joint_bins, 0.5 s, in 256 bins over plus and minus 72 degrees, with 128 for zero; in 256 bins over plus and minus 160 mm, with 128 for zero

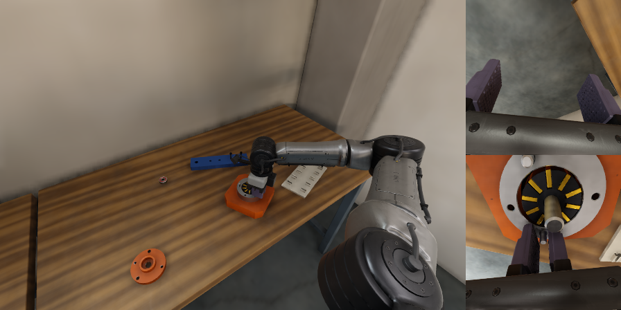R joints 107 117 -119 119 -103 82 15, 225 -586 933, 0 0 -100, -19 -98 0, 15. L joints 101 27 -86 97 101 -98 71, 517 82 1158, 0 0 -100, 0 -100 0, 94. Torso joints 358. Base. Head -75 40. Camera 182 -82 1517, 20 -74 -65, -97 -26 0

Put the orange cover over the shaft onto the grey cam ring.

127 128 136 131 132 135 130 40 128 128 128 128 128 128 128 255 128 128 128 128 128 128
